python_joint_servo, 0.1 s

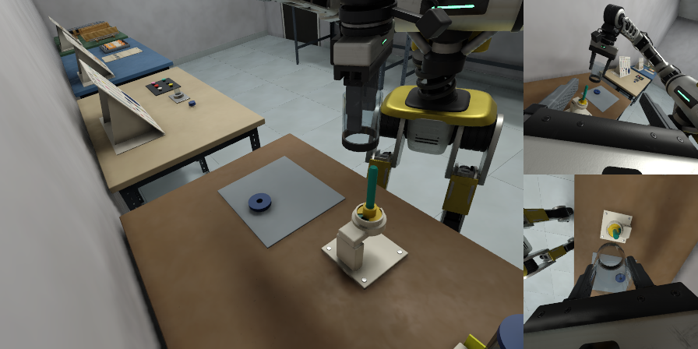R joints 114 22 -98 85 -67 93 -27, 461 -72 308, 0 0 -100, 100 -2 0, 57. L joints 29 29 19 114 -65 93 -23, 380 196 384, 14 -99 -7, -98 -15 13, 110. Torso joints 422. Base. Camera 892 49 545, -62 -49 -61, -52 84 -15
right.servo_j([1.998, 0.388, -1.711, 1.479, -1.177, 1.632, -0.472])
right.gripper.move(0.057)
left.servo_j([0.508, 0.512, 0.331, 1.994, -1.126, 1.617, -0.403])
left.gripper.move(0.110)
torso.move(0.422)
base.move(0.000, 0.000, 0.000)

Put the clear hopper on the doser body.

right.servo_j([1.938, 0.285, -1.710, 1.360, -1.216, 1.613, -0.620])
right.gripper.move(0.047)
